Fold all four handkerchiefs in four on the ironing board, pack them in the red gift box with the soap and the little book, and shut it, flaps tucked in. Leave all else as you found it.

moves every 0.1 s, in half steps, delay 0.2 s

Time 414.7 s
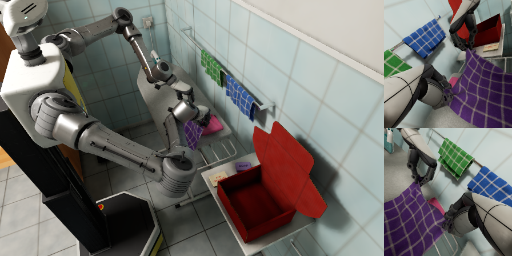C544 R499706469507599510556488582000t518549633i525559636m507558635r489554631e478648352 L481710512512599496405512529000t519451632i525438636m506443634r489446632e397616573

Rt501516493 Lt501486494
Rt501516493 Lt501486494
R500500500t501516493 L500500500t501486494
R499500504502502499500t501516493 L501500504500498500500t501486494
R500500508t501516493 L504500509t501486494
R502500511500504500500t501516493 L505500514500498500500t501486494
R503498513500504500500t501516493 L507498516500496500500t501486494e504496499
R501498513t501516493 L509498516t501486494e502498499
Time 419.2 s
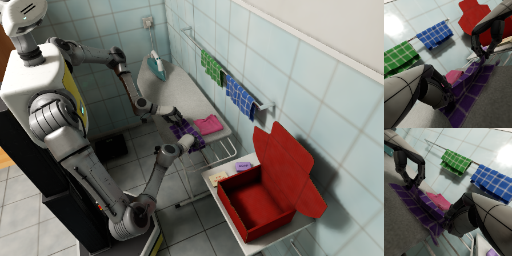C544 R486737462528588538553453571000t518548633i525559635m506558635r489553631e436692339 L466738504547588500412547501000t519451632i525438636m506443634r489446632e376666568

Rt501516493 Lt501486494
Rt501516493 L499500496t501486494
Rt501516493 Lt501486494
Rt501516493 Lt501486494
R499502498t501516493 Lt501486494
Rt501516493 Lt501486494
R497502495t501516493 Lt501486494
Rt501516493 L497500495t501486494
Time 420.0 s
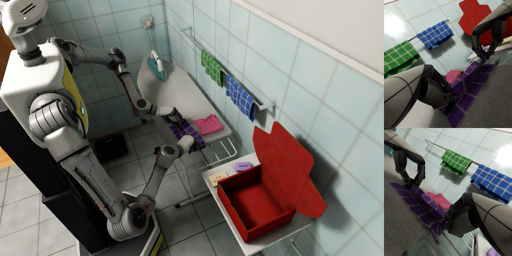C544 R486738462528588538553453571000t518548633i525559635m506558635r489554631e436692339 L466738504547588499412547501000t519451632i525438636m506443634r489446632e376666568

R495500495t501516493 L493500494502502499500t501486494
R493500494t501516493 L493500494t501486494
R494500492t501516493 L493500494t501486494
R496500493t501514494i498489495r500501500 L495498495t501488495r500499500
R495502495t500505498i499495498m500499500r500504500 L495498495t500497499i498507498m501500500r500496500
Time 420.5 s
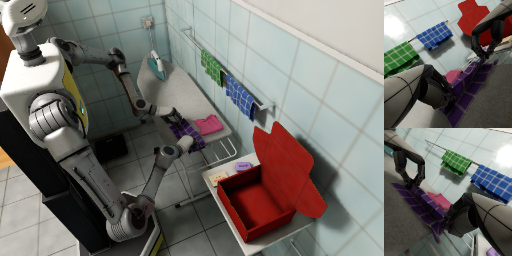C544 R485738461528588538553453571000t518548633i525559635m506558635r489554631e435692338 L465738503547588500412547502000t519451632i525438636m506443634r489446632e375667568

R497502495t499494501i500501500m500503501r500508500 Lt498507501i499501499m501496500r500492500
R497500495t498488502i500505500m500507501r500509500 L497500495t498513502i500497500m500492501r500491500
Rt498488502i500506500m500508501r500508500e517498514 Lt498513502i500496500m500492501r500493500
Ri500505500m500504500 Lt499508501m500496501
Rt500498500i500501500 Lt500502500i500499500
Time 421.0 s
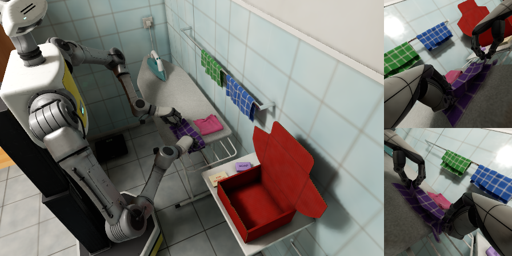C544 R485738460528588538553453571012t516537635i525565635m506565636r489564631e435692337 L465738503547588500412547502012t516464634i525435636m507435635r489435631e375667568

hold
Rt500498500i500502500m500502500r500502500 Lt500502500i500498500m500498500r500497500
Rr500503500 L497498497
Rm500502500r500502500 Li500498500
hold
R497500495t500498500i500502500m500502500r500502500 Lt500503500i500497500m500497500r500497500
Rt500497500i500503500m500503500r500503500
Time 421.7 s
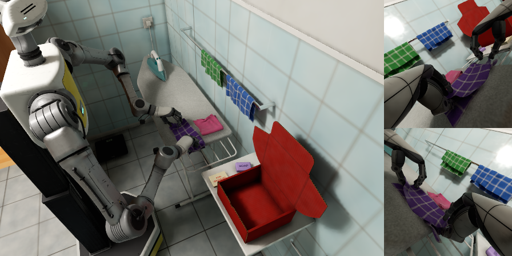C544 R485738460528588538553453571017t516534635i525567635m507567635r489568631e435692337 L464738503547588500412547502017t516466634i525433635m507433635r489432631e375667568

Lr500498500
hold
hold
hold
R497500497t500498500i500503500m500502500r500502500 L497498495t500503500i500497500m500497500r500497500
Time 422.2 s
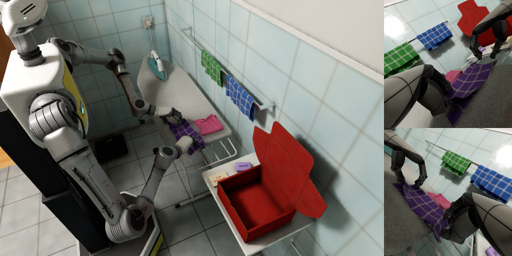C544 R485738460528588538553453571023t515531635i525570635m507570635r489571631e435692337 L464738503547588500412547502023t515469634i525430636m507430635r489429631e375667568

R495500495t500497500m500503500r500503500
R496498493500498500500t500498500i500502500m500502500r500502500 L493498496i500497500m500497500
R494494488498494500500t500497500i500503500m500503500r500503500 L491496496500500502500t500502500i500498500m500498500r500499500
R491488484498488500500i500502500m500502500r500502500 L485490494t500502500i500498500m500498500r500498500
R489480479498486501500t499497500i500503500m500503500r500503500 L481482495500500502500e497480514
R489474479500484502500i500501500r500501500 L476478496501500502500t500502500i500499500m500499500
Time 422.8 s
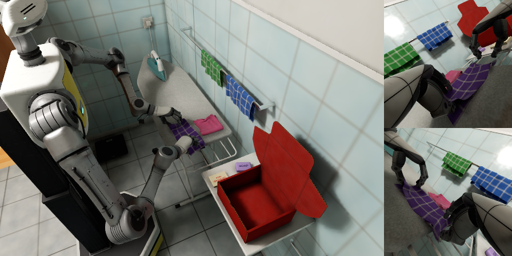C544 R483736458527589538550454573031t515527635i525575635m507574635r489575631e437689334 L462737503546589499411546502031t515473634i525426636m507426635r489425632e374666569

R489474479498484501500t499497500i500503500m500503500r500503500 L476476496501500504500t500501500
R491480484498480501500i500502500r500502500 L480478499
R498488489498476501500t499496500i500504500m500503500r500504500 L485478503499500504500
R503494495498470501500t500498500i500501500m500501500r500501500 L490478508501500504500
R507496497500466502500t500497500i500503500m500503500r500503500 L491476510501500504500
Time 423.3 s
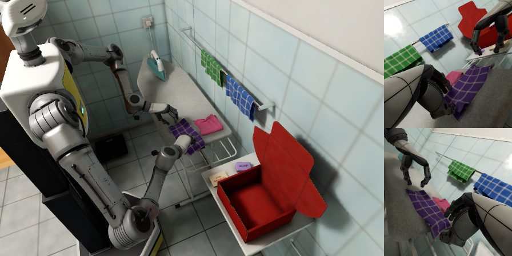C544 R481731455519590540537456582039t514523635i525578635m507578636r489579631e445678328 L457731503544590499410544501033t515474634i525425636m507425635r489424632e372662572

R509496498500466502500i500501500m500502500r500501500 L491476510501500504500
R510498500498464501500t499496500i500504500m500504500r500504500 L489476512501500504500
R514496501498464501500t500499500i500501500m500501500r500501500 L489474512501500504500e493460521
R518496502500464502500t500497500i500504500m500503500r500504500 L488474516499500504500e494458519
R519498505500464502500i500502500m500501500r500502500 L490474516499500504500e489458520
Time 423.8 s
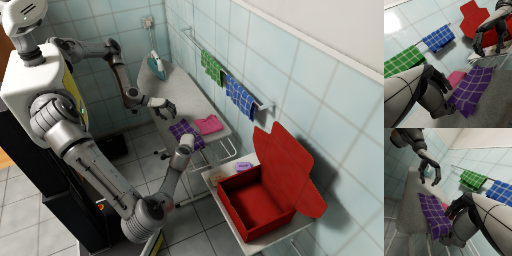C544 R483729455506590542510457590047t513519635i525582635m507582636r489583631e458665331 L455724507540592500408540502033t515474634i525425636m507425635r489424632e370654576

R521498507498464500500t499496500i500504500m500504500r500504500 L490474518501500506500e486462517
R523498507498468500500t500499500i500501500m500501500r500501500 L490474518e484462517
R523498507498470501500t500497500i500503500m500503500r500503500 L490476516501500504500
R521500505498476501500i500502500r500502500 L491480512
R518500504498480500500t500497500i500503500m500503500r500503500 L494484509500500502500
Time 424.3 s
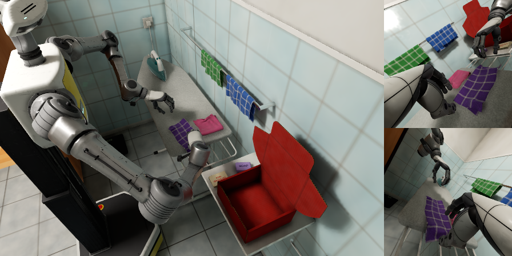C544 R488729458493591541482458589053t513516635i525586635m507586636r489586631e470656341 L452718513536593500407536502033t515474634i525425636m507425635r489424632e367645581

R512500503500486500500i500501500 L495488505500500502500
R508498502500492500500i500501500 L495492503
R502502499500496502500
hold
hold
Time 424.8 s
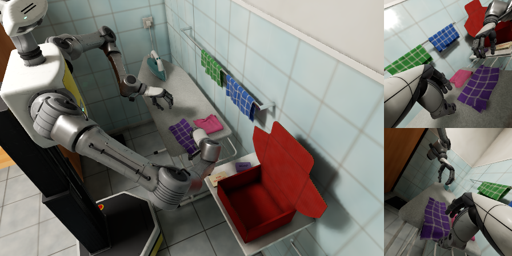C544 R491729459487591539472459587059t512513635i525588635m507588636r489589631e474654347 L451715515535594500406535502033t515474634i525425636m507425635r489424632e365641582

hold
R498512500500496498500
R498524500502492499500t500499500i500501500m500501500r500501500
R498534501502488500500
R498538501503488503500
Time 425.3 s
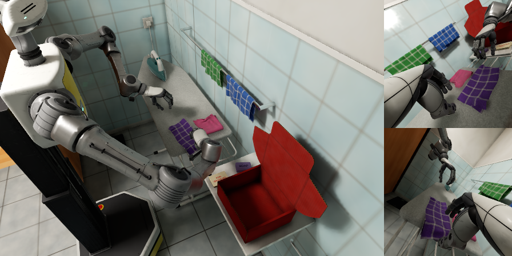C544 R491731459487591539469459586059t512513635i525589635m507589636r489589631e474656349 L451715515535594500406535501033t515474634i525425636m507425635r489424632e365642582

R498536501504488501500
R498532501502490500500
R496518499500494500500
R497506497
hold
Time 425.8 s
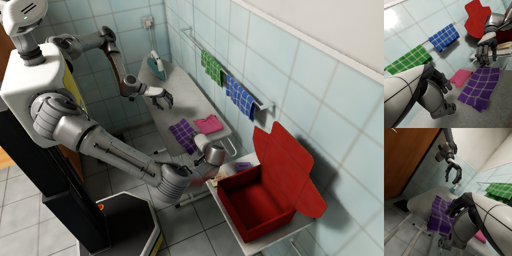C544 R491739460482590540462456581060t512513635i525589635m507589636r489590631e473662356 L451715515535594500406535502033t515474634i525425636m507425635r489424632e365642582

hold
Ri500501500m500501500
R499502498t500498500r500501500
Ri500501500m500501500
R496504499i500502500m500502500r500502500
R494504501t500498500r500502500
R494504501502498500500i500502500m500502500r500502500
R496504501t500497500i500502500m500503500r500503500
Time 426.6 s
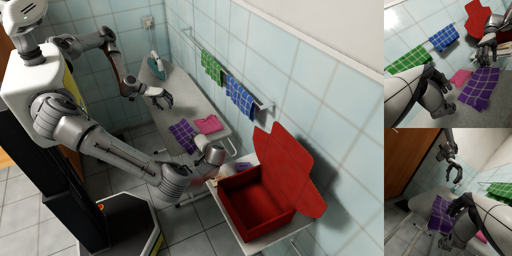C544 R491740461482590539462457581064t512511635i525591635m507591636r489591631e473662357 L451715515535594500406535501033t515474634i525425636m507425635r489424632e365642582

R495506503i500502500
R493506504502500500500t499496499i500504500m500503500r500503500
R491508504502498500500
R490508506t499496500i500505500m500504500r500504500
R492508508501498502500t500499500i500501500m500502500r500502500
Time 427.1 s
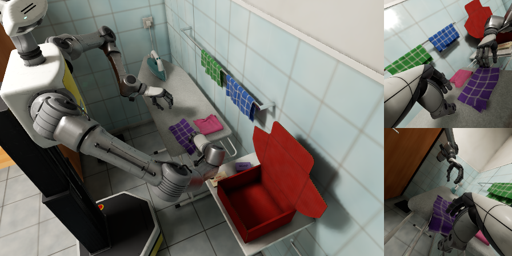C544 R490741462481589541461455580072t511507634i525595636m507595636r488595631e473664358 L451715515535594500406535501033t515474634i525425636m507425635r489424632e365642582

R491508510t499496500i500504500m500504500r500504500
R491508510502498500500t500498500i500502500r500502500
R491508512t499495500i500505500m500505500r500505500
R491506512502498500500t499496500m500504500r500504500
R491506512
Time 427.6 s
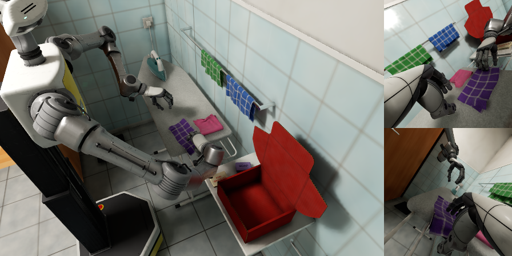C544 R488743465479589541460454579081t511502634i525600636m507600636r488600632e472667362 L451715515535594500406535501033t515474634i525425636m507425635r489424632e365642582

R491508514
R490506516r500501500
R490504516
R491500514
R491498514t500501500r500499500
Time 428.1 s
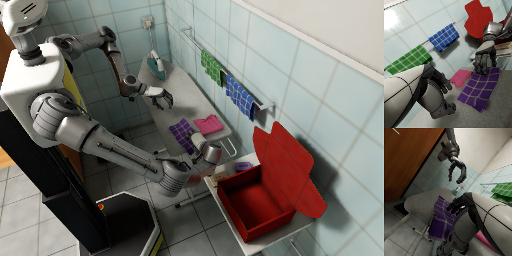C544 R486745470478588542459453579088t510498634i525603636m507603636r488604632e472668366 L451715515535594500406535501033t515474634i525425636m507425635r489424632e365642582

R493496511t500503500i499498500m500499500r500496500
R495496503t500501500i500499500r500499500
R499494498m499500500r500498500
R499490496t500506501i500497501m500498500r500496500
R499486494t500501500i500499500m500499500r500499500
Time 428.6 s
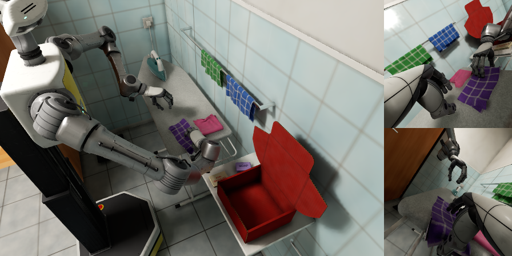C544 R485744473479588541459453579086t510500634i525602636m507603636r488602632e472668367 L451715515535594500406535501033t515474634i525425636m507425635r489424632e365642582

R499486494t500503500i500497500m500496500r500498500
R501488494t500501499m500495499r500497500
R501490494t500502500i500497500m500495500r500496500
R501490494t501503500i500497500m500495500r500496500
R501492494t501504500i500497499m500495500r500496500
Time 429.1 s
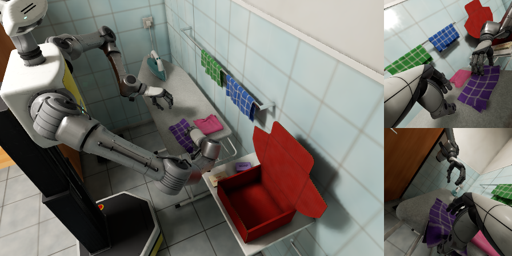C544 R485741473479588542460453579078t511504634i525598636m507598635r488597632e473666365 L451715515535594500406535502033t515474634i525425636m507425635r489424632e365642582

R501492494i500497500m500495500r500495500
R499494494t501504500i500496500m500495500r500495500
R499494494t501504500i500495500m500496500r500496500
R501496494t501504500i500496500m500495500r500496500
R501496494t501504500i500495500m500496500r500496500
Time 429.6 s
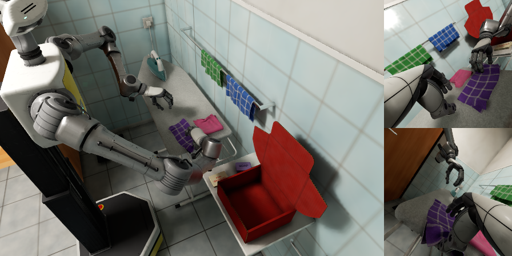C544 R486739472479588542459453579066t512509634i525593636m507590635r489590632e474665364 L451715515535594500406535502033t515474634i525425636m507425635r489424632e365642582

R501496494t501504500i500495500m500495500r500495500
R501496494t501504500i500495500m500496500r500495500
R501496494t501504500i500495500m500495500r500495500
R499496494t501504500i500495500m500496500r500496500
R499496494t501505500i500495500m500496500r500496500
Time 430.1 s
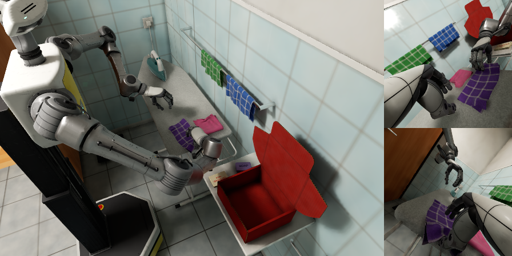C544 R487738471479588542459453579052t513515634i525585636m506583635r489583632e474664364 L451715515535594500406535501033t515474634i525425636m507425635r489424632e365642582

R501498494i500495500m500496500r500496500
R501498494t501505500i500495500m500495500r500495500
Ri500495500m500496500r500496500
R499498494t501505500i500495500m500495500r500495500
Ri500495500m500496500r500496500
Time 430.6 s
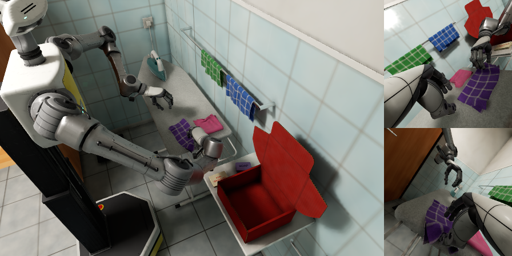C544 R488737470479588542460453579037t514522634i525576636m506575635r489575632e474663363 L451715515535594500406535502033t515474634i525425636m507425635r489424632e365642582

R501500494t501505500i500495500m500495500r500495500
R501500494i500495500m500496500r500496500
R501500494t501505500i500495500m500496500r500496500
R501500494i500496500m500496500r500496500
R501500494t501505500i500495500m500495500r500495500
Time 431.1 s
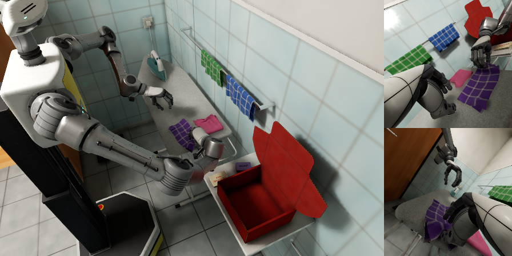C544 R488737470479588542459453579023t515529634i525568636m506568635r489568632e475663363 L451715515535594500406535502033t515474634i525425636m507425635r489424632e365642582

R502500492
Rt501504500i500496500m500496500r500496500
R499502494t501504500
R499502494i500496500m500497500r500497500
Rt501504501i500494500m500495500r500494500
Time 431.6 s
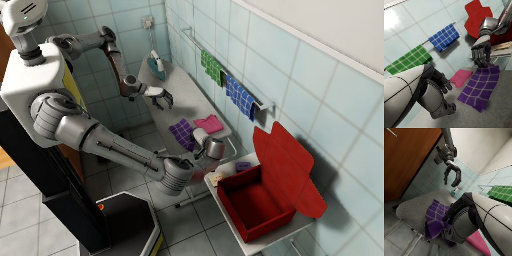C544 R489737469479588542459453579011t516534634i525562636m506562635r489563632e475663362 L451715515535594500406535502033t515474634i525425636m507425635r489424632e365642582

R499500496i500494500m500495500r500494500
Rt501505500i500493499m500495500r500494499
R499500496t501507499i500494498m500494499r500494499
Rt501507500m500494500
Rt501505500
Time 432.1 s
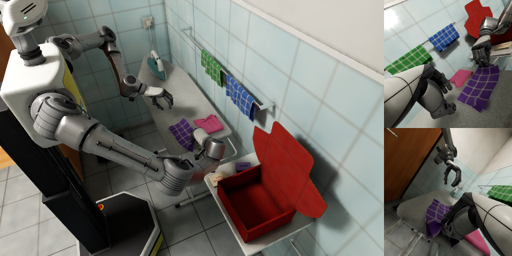C544 R489737469479588542460453579000t517539635i525555636m506556636r489555631e475663362 L451715515535594500406535502033t515474634i525425636m507425635r489424632e365642582

Rt501511496i498494498m500496498
Rt503521492i496489496m499493496
Rt503527489i495486494m499491495
Rt503527490
R499500496t503526490
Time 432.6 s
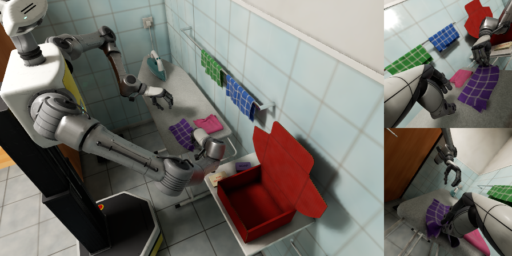C544 R489737468479588542459453579000t517540635i525554636m506553636r489551631e475663362 L451715515535594500406535502033t515474634i525425636m507425635r489424632e365642582

Rt503526490i500483493
Rt503525490i501483493
Rt503525490
Rt503525490
Rt503525490i495486494
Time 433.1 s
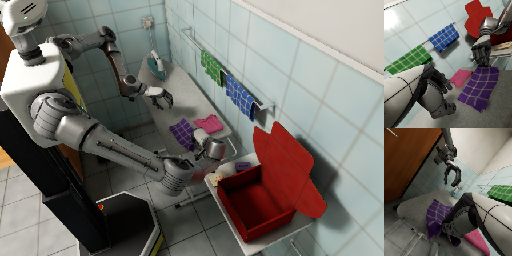C544 R490737468479588542459453579000t517541635i526553635m507553636r489551631e475663362 L451715515535594500406535502033t515474634i525425636m507425635r489424632e365642582

Rt503525490i495487494
Rt503525490
Rt503525490
Rt503525490i493490495
Rt503525490
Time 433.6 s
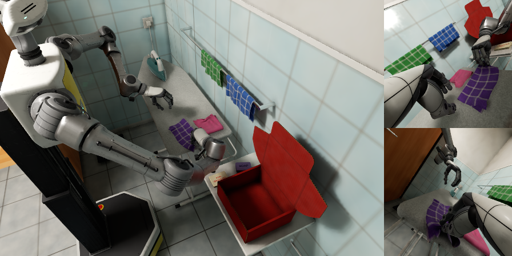C544 R490737468479588542459453579000t517541635i528551635m507553636r489551631e475663362 L451715515535594500406535501033t515474634i525425636m507425635r489424632e365642582

R497498497t503525490i494489495 L499500498
R496494499t503525490i496486494 L497498503500502500500
R496486501498502500500t503525490 L493496513
R493474504497502497500t503525490 L487490528500504500500
R490462508495502497500t503525490 L484486541500506500500
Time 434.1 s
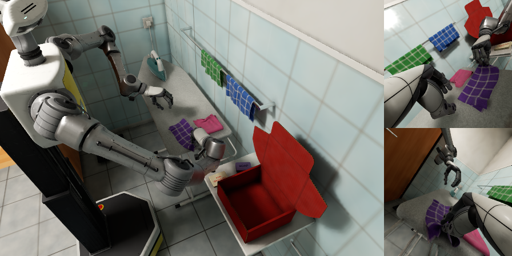C544 R489735469479589541460454579000t517542635i525553635m507553636r489551631e475662362 L450714518535594499406535502033t515474634i525425636m507425635r489424632e363640583

R489452514493502496500t503525490 L481484553500508500500e451448517
R488448518493504496500t503525491 L478484561500510500500
R488446518493506496500t503525491 L477484564500510502500
R486448515493508496500t503525490 L477484564500510502500
R486450515492508498500t503524490 L479482565500510500500
